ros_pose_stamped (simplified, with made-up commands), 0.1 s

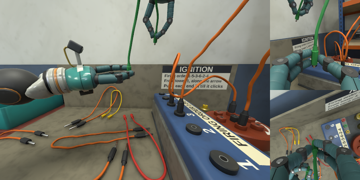R 564 -113 1198, 31 4 -95, -38 -91 -16, 1, tips 0 -13 145, 12 6 147, -12 6 145. L 473 -5 1061, 34 -93 10, -92 -35 -16, 9, tips 0 13 145, 12 -14 146, -12 -13 147. Base. Head -4 13. Camera 200 -7 1073, 97 -7 -23, -7 -100 0
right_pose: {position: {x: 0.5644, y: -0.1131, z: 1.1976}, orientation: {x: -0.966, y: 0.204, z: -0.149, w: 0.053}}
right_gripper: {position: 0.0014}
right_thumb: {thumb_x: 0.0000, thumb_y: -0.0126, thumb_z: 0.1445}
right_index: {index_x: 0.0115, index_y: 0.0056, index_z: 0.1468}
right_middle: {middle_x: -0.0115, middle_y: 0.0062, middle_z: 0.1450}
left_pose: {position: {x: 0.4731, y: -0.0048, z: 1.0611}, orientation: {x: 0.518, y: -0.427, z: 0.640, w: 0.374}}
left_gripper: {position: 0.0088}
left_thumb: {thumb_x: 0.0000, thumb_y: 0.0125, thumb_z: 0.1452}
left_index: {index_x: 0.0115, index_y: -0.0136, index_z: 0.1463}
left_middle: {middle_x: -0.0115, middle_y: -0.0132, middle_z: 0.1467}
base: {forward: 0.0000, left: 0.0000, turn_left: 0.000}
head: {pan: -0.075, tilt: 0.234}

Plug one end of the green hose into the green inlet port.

right_pose: {position: {x: 0.5665, y: -0.1585, z: 1.1773}, orientation: {x: -0.934, y: 0.339, z: -0.059, w: 0.095}}
right_gripper: {position: 0.0000}
right_thumb: {thumb_x: 0.0000, thumb_y: 0.0086, thumb_z: 0.1338}
right_index: {index_x: 0.0115, index_y: -0.0004, index_z: 0.1445}
right_middle: {middle_x: -0.0115, middle_y: -0.0209, middle_z: 0.1269}
left_pose: {position: {x: 0.4956, y: -0.0555, z: 1.0818}, orientation: {x: 0.485, y: -0.480, z: 0.670, w: 0.293}}
left_gripper: {position: 0.0000}
left_thumb: {thumb_x: 0.0000, thumb_y: 0.0019, thumb_z: 0.1402}
left_index: {index_x: 0.0115, index_y: -0.0059, index_z: 0.1436}
left_middle: {middle_x: -0.0115, middle_y: -0.0038, middle_z: 0.1433}
base: {forward: 0.0000, left: -0.0001, turn_left: 0.000}
